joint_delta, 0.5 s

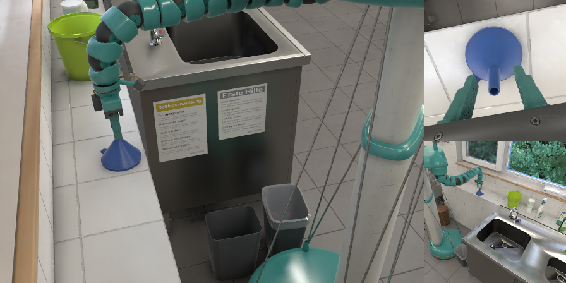R joints -16 30 -21 0 2 -30 11, 553 306 964, -3 -1 -100, -74 67 2, 50. Torso joints 753. Camera -210 1097 1698, 40 -70 -59, -87 -49 -2

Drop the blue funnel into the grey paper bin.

R497498502497494506498500
